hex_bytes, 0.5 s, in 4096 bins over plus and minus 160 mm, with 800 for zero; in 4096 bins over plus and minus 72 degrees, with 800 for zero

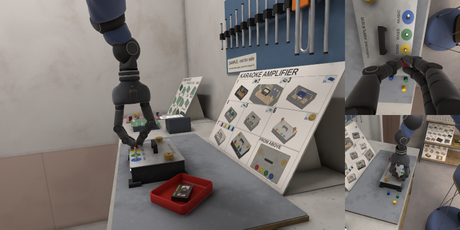R -124 167 629, 0 100 1, -98 0 -20, 0, tips 0 -11 176, 15 10 176, -15 11 178. Base. Camera 252, -1 16 99, 100 7 0

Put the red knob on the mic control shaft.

7F37FE79B800800800E5A8006EE84E8008E48378008E6832800800800
